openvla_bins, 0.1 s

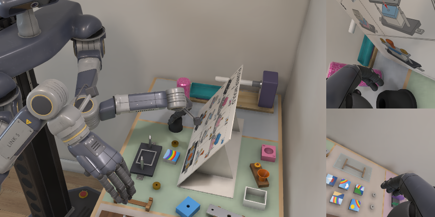R -123 166 834, -1 78 63, 89 30 -36, 96, tips 15 -12 123, 21 106 124, 4 106 125, -13 107 122, -28 104 102. L 55 33 1455, -34 53 78, -63 49 -61, 68, tips 15 -5 125, 23 -89 125, 6 -88 125, -10 -40 66, -21 -39 59. Base. Camera 1001, 0 -78 -63

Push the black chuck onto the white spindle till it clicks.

128 128 128 128 128 128 255 128 128 128 128 128 128 128 128 128 128 128 128 128 128 128 128 131 130 127 129 127 122 128 126 128 128 130 128 128 131 128 128 128 128 128 128 128 128 128 128
